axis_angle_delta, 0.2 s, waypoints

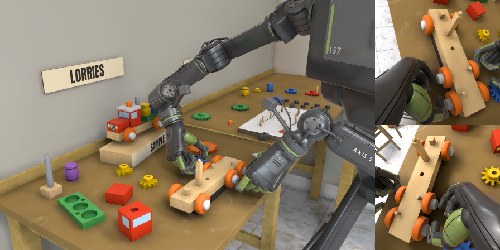R 378 -176 832, -67 38 -64, 72 53 -43, 15, tips 17 26 107, 17 68 108, 6 44 74, -10 40 66, -21 39 59. L 318 -78 832, 0 -77 -64, -81 -37 46, 15, tips 17 -25 106, 17 -68 108, 6 -43 73, -10 -40 64, -22 -39 59. Base. Camera 777 563 1244, -40 -85 -34, -90 43 1

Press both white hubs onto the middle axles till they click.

right position: -0.4 0.2 0.1; rotation: 0.31 0.23 0.92 0.1; gripper: 1.5; thumb: 0.0 -0.1 0.0; index: 0.0 0.0 0.0; middle: 0.0 0.0 -0.1; ring: 0.0 0.0 -0.1; little: 0.0 0.0 0.0
left position: 0.0 -0.4 0.0; rotation: -0.63 -0.27 -0.73 0.5; gripper: 1.5; thumb: -0.1 0.0 0.0; index: 0.0 0.0 0.0; middle: 0.0 0.0 0.0; ring: 0.0 0.0 0.1; little: 0.0 0.0 0.1
base: 0.0 0.0 0.0
